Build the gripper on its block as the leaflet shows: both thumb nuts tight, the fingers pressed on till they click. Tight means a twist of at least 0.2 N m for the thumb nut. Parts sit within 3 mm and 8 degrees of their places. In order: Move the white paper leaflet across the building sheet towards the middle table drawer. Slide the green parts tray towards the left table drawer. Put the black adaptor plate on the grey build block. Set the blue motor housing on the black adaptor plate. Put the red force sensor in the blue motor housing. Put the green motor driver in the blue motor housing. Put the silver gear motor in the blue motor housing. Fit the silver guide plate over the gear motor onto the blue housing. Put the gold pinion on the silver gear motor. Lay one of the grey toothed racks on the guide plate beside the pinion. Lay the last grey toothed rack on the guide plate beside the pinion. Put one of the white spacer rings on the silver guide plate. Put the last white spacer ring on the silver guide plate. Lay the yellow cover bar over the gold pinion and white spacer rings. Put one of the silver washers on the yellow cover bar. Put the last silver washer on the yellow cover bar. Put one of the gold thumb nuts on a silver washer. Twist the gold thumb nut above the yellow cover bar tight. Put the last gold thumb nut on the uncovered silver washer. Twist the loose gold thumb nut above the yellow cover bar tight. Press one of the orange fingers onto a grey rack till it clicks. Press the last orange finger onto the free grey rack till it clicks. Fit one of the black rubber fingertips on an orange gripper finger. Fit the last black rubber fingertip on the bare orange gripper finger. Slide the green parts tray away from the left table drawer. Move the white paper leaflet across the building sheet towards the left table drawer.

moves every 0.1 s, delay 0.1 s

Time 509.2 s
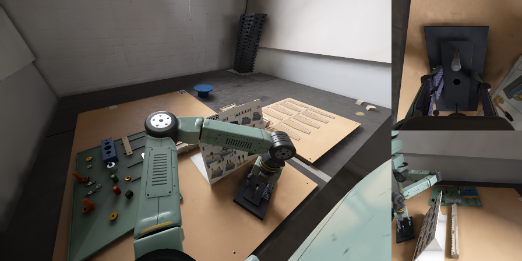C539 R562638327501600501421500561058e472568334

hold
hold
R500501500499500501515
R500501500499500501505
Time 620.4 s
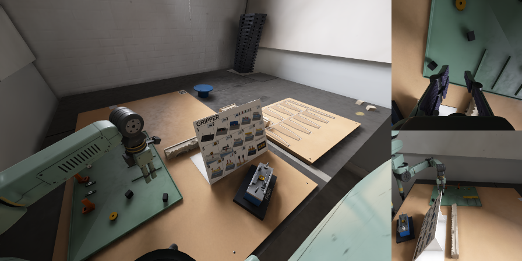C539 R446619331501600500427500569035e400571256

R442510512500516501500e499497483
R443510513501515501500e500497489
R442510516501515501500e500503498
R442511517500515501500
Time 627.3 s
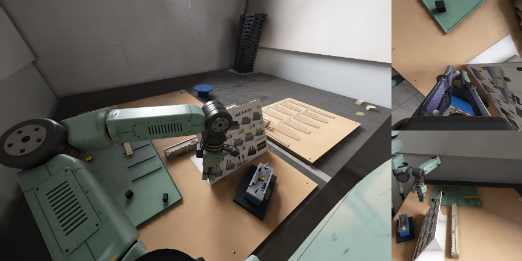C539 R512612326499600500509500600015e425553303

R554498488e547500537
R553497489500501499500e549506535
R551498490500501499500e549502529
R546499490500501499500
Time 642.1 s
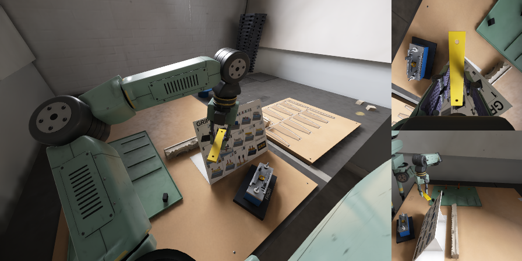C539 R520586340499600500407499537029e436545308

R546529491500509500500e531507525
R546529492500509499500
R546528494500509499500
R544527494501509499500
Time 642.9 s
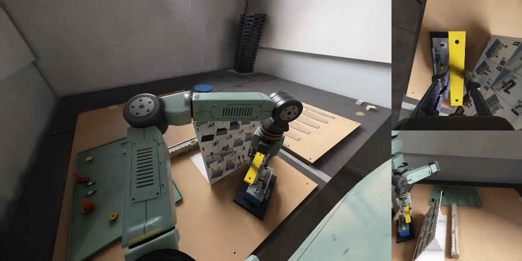C539 R557610334499600500419500559029e466552328

R505504500
R501501500
hold
hold
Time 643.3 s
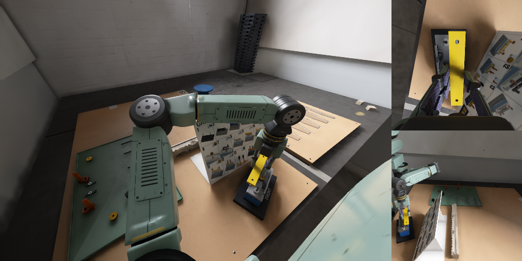C539 R559611334500600500420500560029e469553329

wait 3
R507501495501500500500
R513502491
R513503490501499500500
R509505493
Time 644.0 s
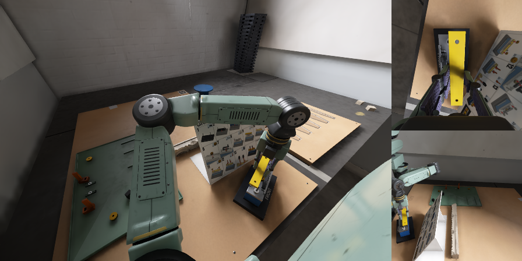C539 R562612332500600501420500560029e471553329

R505506496
R502506499
R500505500
R500504500
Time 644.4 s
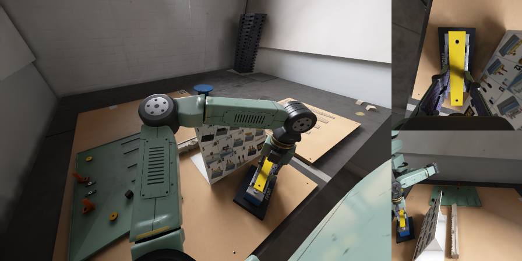C539 R564614330500600501420499560029e474553330

R500503500
R500501500501500500500
hold
hold
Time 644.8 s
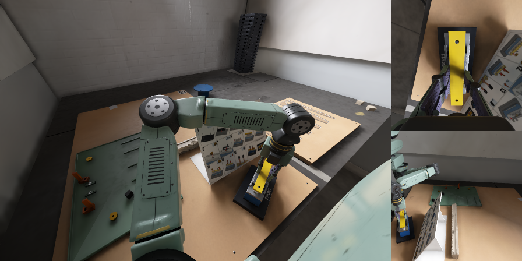C539 R564616330500600502420499560029e474554330

hold
R500500500
R500504499
R500508499
R500509500
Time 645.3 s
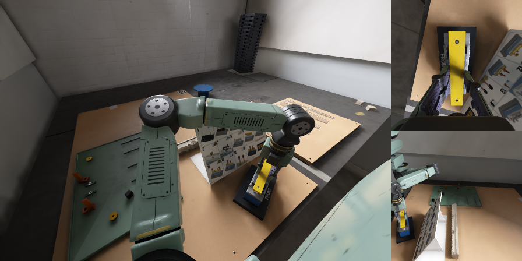C539 R564617330500600502420499560029e474554330

R500507500
R500505500
R499505500
R500503500
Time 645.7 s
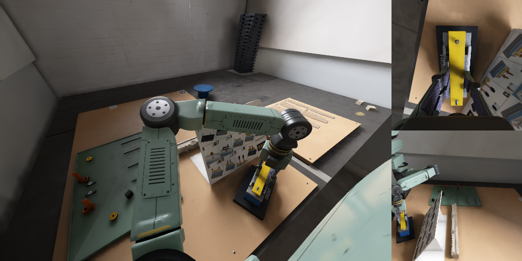C539 R564620330500600502420499560029e474555331

hold
hold
R500501500500500500515
R500501500500500500506
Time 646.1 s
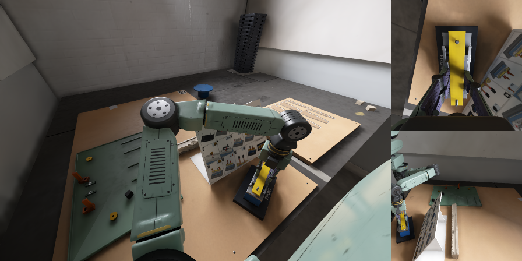C539 R564620330500600502420499560029e474556331

hold
hold
R500495500
R500486500
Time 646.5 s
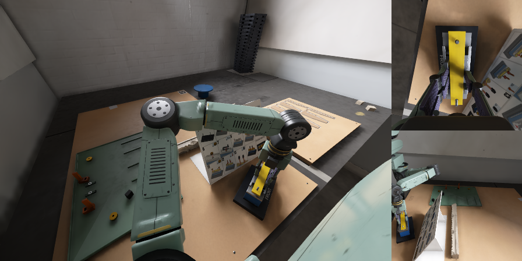C539 R564620330500600501420499560035e474556331

R498475500e496493497
R494468500e494501499
R480473500500501500493e481506498
R460488499500502500500e461508493
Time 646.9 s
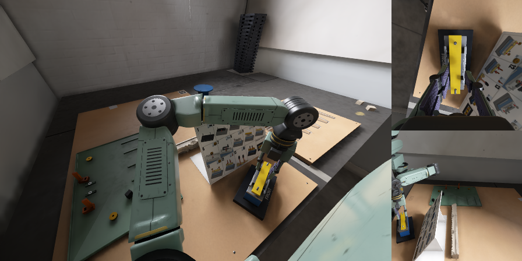C539 R562609330500600502420499560035e472554330

R445498498500503500500e447509487
R439503498499504500500
R438506498499504501500
R438507498499503501500
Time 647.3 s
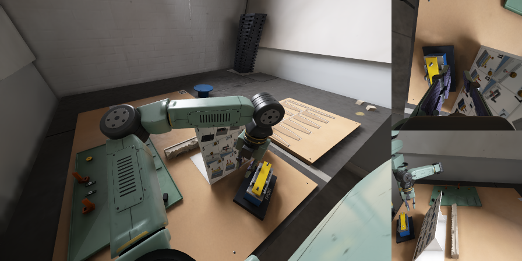C539 R538608329501600502423500564028e452558325

R438506497500503501500
R437506497500504501500
R438506498499504501500e449507452
R438507498499503501500e453506447
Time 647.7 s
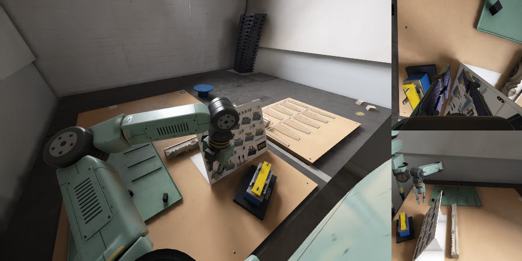C539 R511610328501600502427499568028e427565310

R439506497499503501500e461502444
R439506498499504501500e466500441
R439506498500504501500
R439506498500503501500e478503442
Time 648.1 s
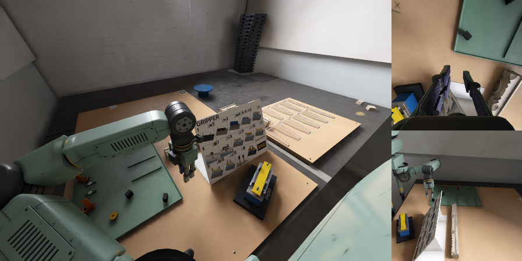C539 R485613327501600501430500572028e409566284

R438506498499503501500e483501443
R438506498500504501500e488507448
R438506498500504501500e492500448
R438506498500503501500e496499454
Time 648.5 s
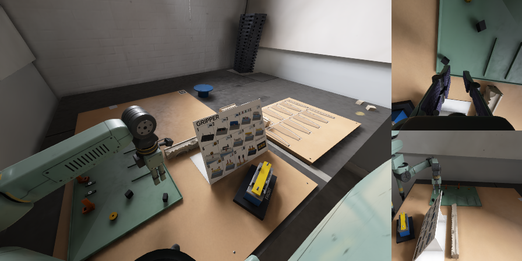C539 R457616326501600501434500575028e401569259

R439505498500503501500e498507465
R438506498500503501500
R438506498500503501500
R440505498500504501500e503494479
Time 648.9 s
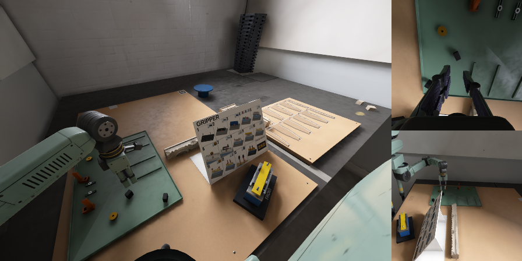C539 R430618325501600501438500578028e399572242

R439504498500504501500e504488483
R438503499500503501500
R442509499500503501500
R445520499500503501500
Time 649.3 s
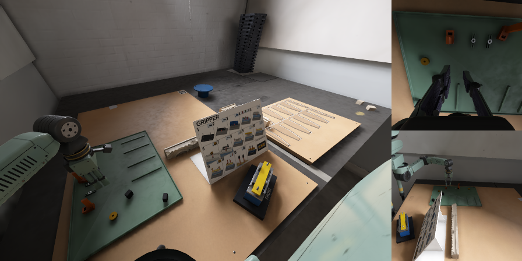C539 R403620324501600500442500582028e400571234

R455527499500503501500
R468529500
R479525500
R488517501500501501500
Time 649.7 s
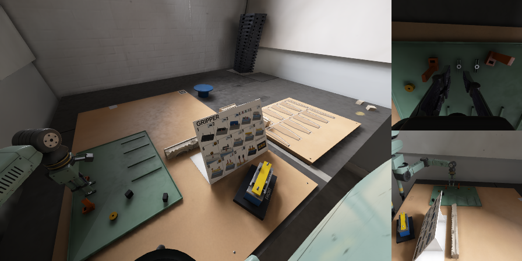C539 R386631323501600500445501584028e400577234

R493510501
hold
hold
hold
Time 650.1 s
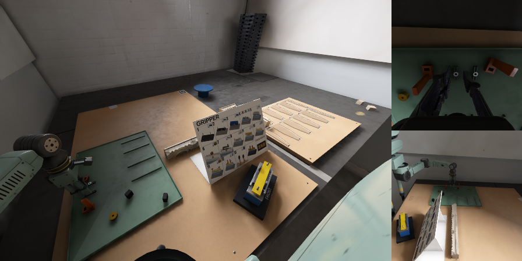C539 R383635323500600500446500584028e399579234

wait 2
R501505500
R503511500
R502512500
R501510500
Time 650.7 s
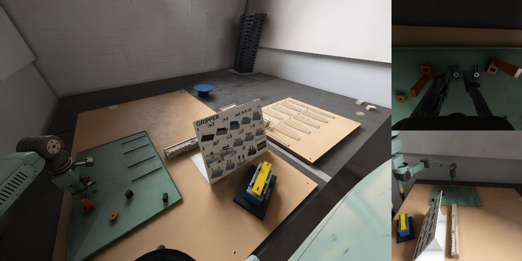C539 R384637323500600500446500584028e399581234

R501507500
R500505500
hold
R500501500
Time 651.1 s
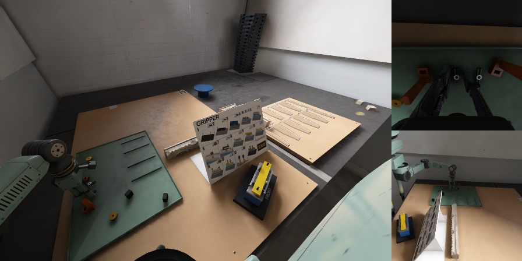C539 R384640323500600500446500584028e399582234

R500500500500500500481
hold
R500500500
hold
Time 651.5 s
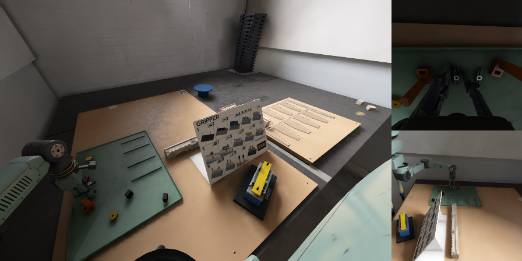C539 R384641323500600500446500584025e399582234

hold
hold
hold
R500500500500500500497
hold
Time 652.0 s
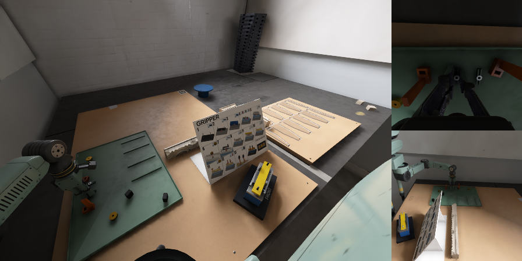C539 R384641323500600500446500584011e399582234

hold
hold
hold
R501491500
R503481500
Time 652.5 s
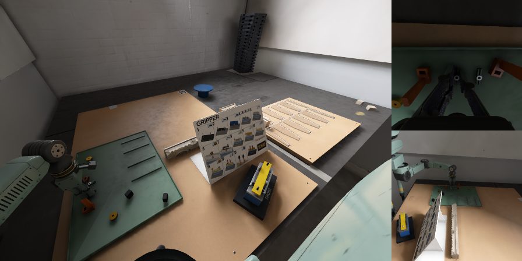C539 R384640323500600500446500584011e399582234

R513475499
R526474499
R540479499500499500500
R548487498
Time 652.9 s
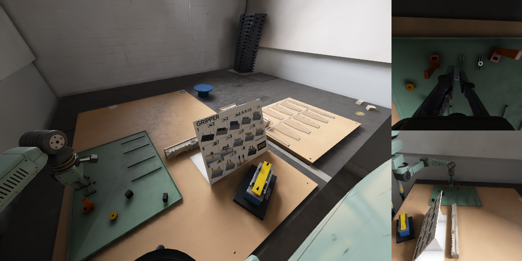C539 R392630323499600500446499584012e400577233

R551490497
R551490497500499499500
R552490498e500494507
R554490498500499499500e499495509
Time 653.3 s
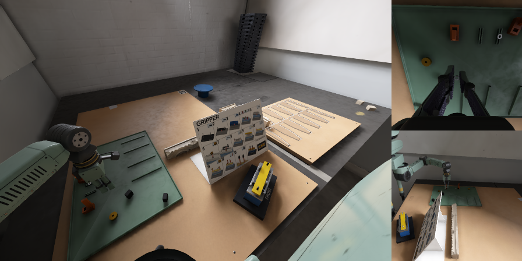C539 R415625321499600501444499583011e400573232

R553491498
R554491498499499499500
R553492498
R552492498500499499500
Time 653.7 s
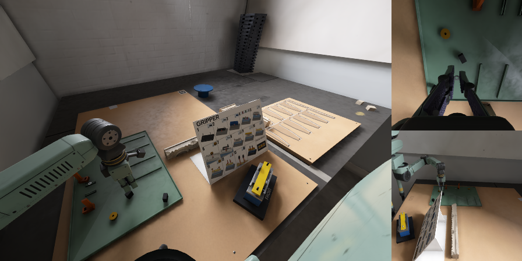C539 R438621321499600500443499582011e400569238

R554492498
R554493498
R553494498500499499500
R554493498
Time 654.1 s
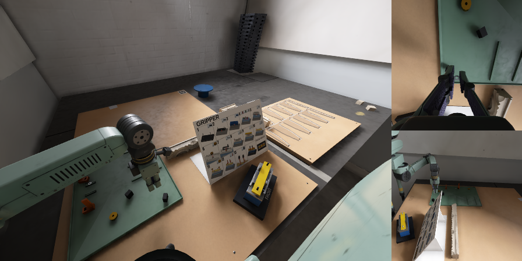C539 R462618320499600500443499582011e401562250

R553493498500499499500
R553494498
R553495498e518491550
R554495498500499499500e521499556
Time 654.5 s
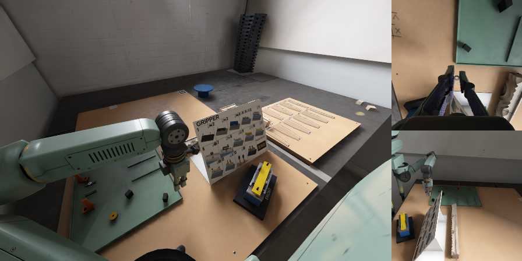C539 R485615319499600501441499581011e407553269

R554496498e526504559
R553496498500499499500e531503556
R553496498e536504554
R553496498500499499500e541504551
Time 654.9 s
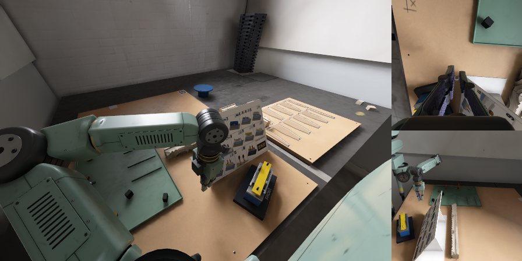C539 R509613317499600501440499580011e419553294

R553497499e545499545
R552497498500499499500e548504542
R554497497e551503538
R550499498e549496527
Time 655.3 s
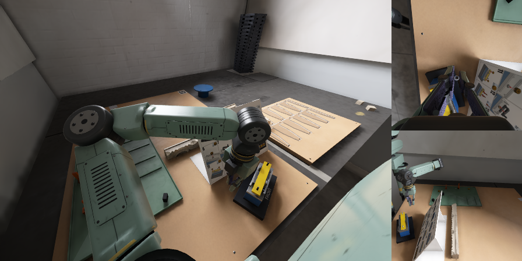C539 R532611317499600500439499579011e439554316

R544499498500499499500e544494519
R538500498e538502517
R525503500e525511514
R513505500e514515510
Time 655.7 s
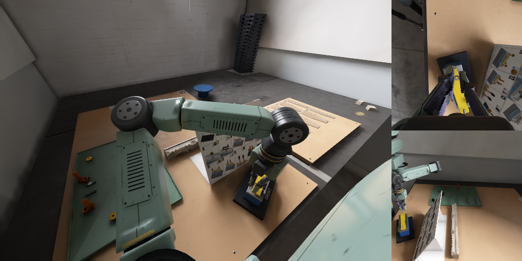C539 R550611316499600500438500579011e459553326

R505504500
hold
hold
hold
hold
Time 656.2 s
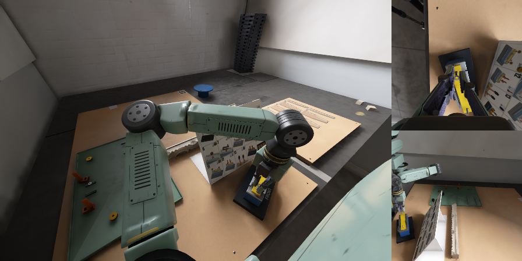C539 R553613316500600500438500579011e463557329

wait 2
R500504500
R500508500
R500508500
R501505499
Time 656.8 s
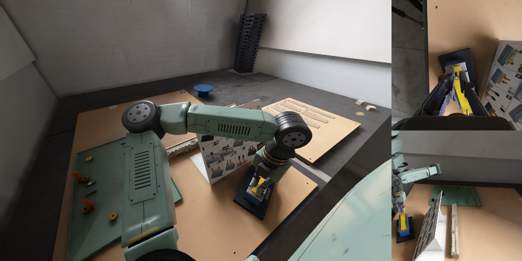C539 R553614316500600500438500579011e463557329

R501504499
R500504500
hold
hold
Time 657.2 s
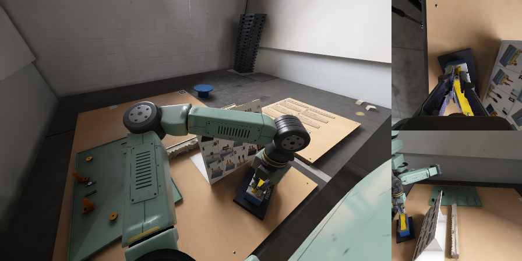C539 R553617316500600500438500579011e463558329

hold
R500502500
R500503500
R500503500
R500503500
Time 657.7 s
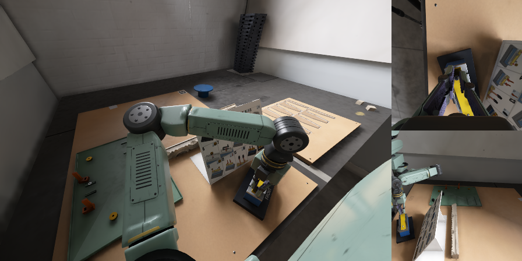C539 R553617316500600500438500579011e463559329

hold
hold
hold
R500500500500500500506
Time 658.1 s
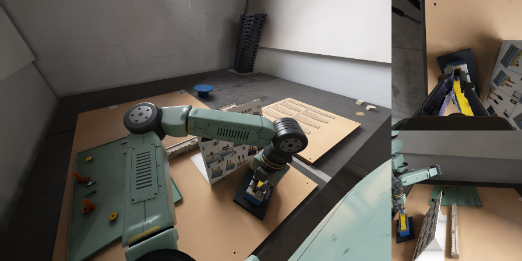C539 R553618316500600500438500579011e463559329

hold
hold
hold
R500495500
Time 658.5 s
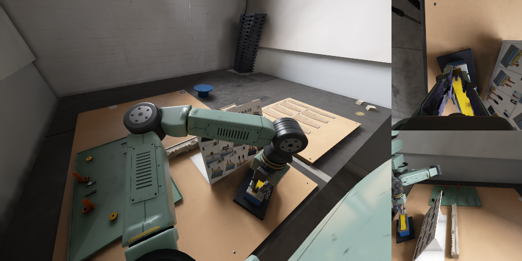C539 R553618316500600500438500579017e463559329

R500485500
R496476501
R488472502
R473477503500500500511
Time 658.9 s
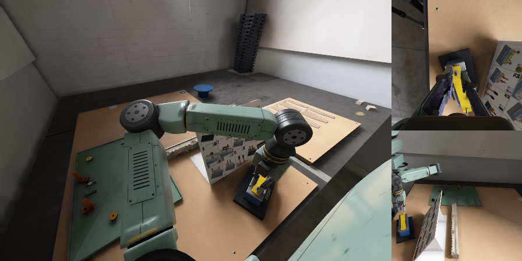C539 R551611316500600500438500579017e462556328

R455491505500501500500
R443502507e445519479
R439506507499501501500e442524474
R440507507499501501500e445521467
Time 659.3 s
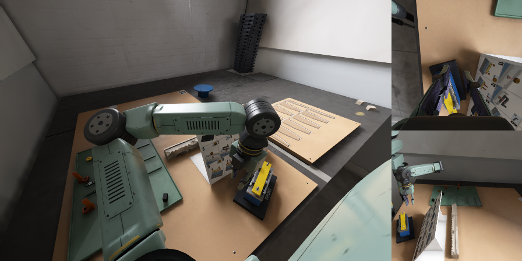C539 R531607318501600501439500579028e444559321

R440507507500501501500e446506455
R439507507500501501500e449504449
R439507507e455499443
R439508507500501501500e460505442
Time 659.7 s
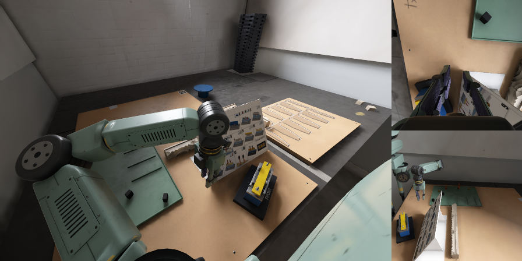C539 R504610321501600500440500580028e420564302

R440508507500501501500e468505443
R441509507e475501443
R440509507500501501500
R440510507e484512452
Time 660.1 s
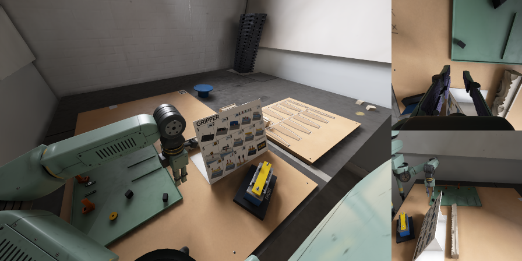C539 R478614324501600500441500581028e405566276

R440511507500501501500e490502454
R441510507500501501500e494501460
R440510508500501501500
R441512508
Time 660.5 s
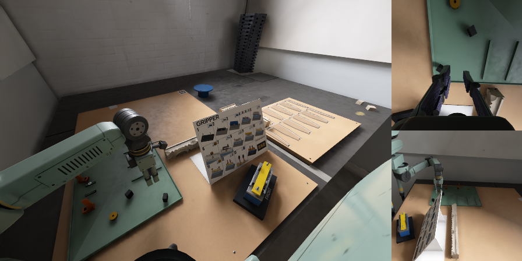C539 R451618327501600500443501582028e400569255

R440513508500501501500
R440513508
R440513508501501501500
R440514508
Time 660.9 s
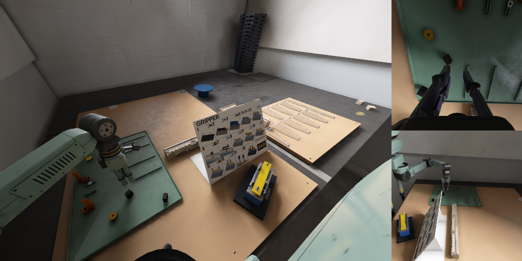C539 R425623330501600500444501583028e399575245

R441514508500501501500
R442514507
R442514508
R449514507501501502500
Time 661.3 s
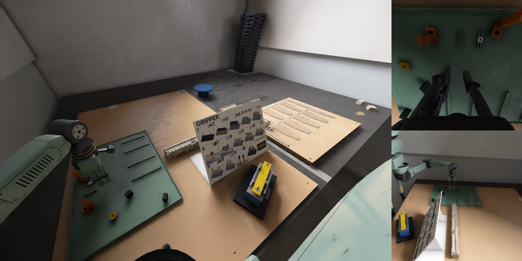C539 R399629332501600499445501583028e399579243

R457512506
R469509505
R480506505
R490503504
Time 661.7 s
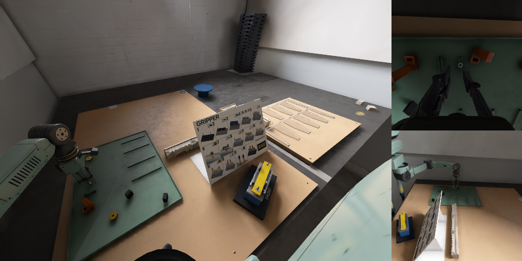C539 R381634334500600500446500584028e398581245

R497501502
hold
R500500500
hold
hold
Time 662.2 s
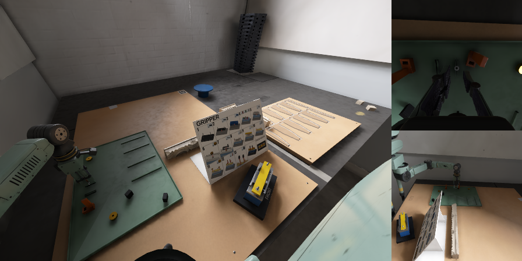C539 R380634335499600500446499584028e398582246

hold
R500506500500501499500
R500512501
R500513501
R500510500499500500500
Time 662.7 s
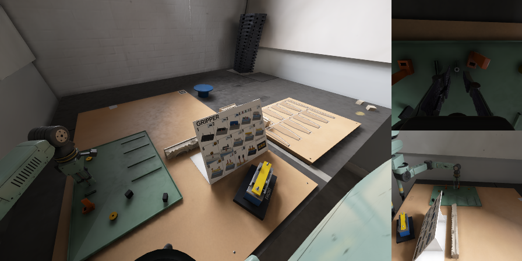C539 R380637335500600500446500584028e398583247

R500507500
R500505500
R500503500
hold
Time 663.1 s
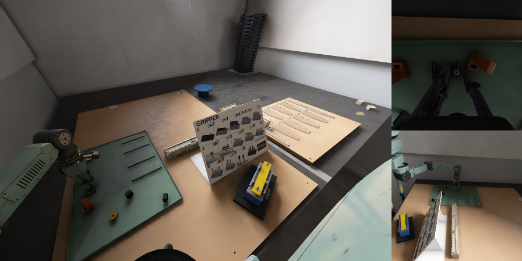C539 R380641335500600499446501584028e398584247

hold
R500500500500500500481
hold
hold
hold
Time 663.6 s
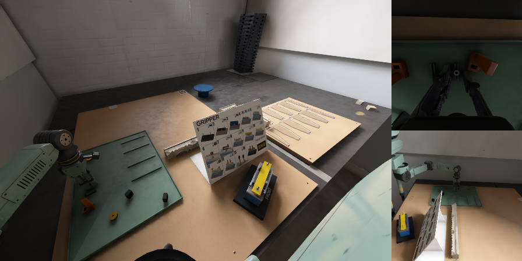C539 R380641335500600499446501584024e398585247

hold
hold
hold
R500500500500500500497
hold
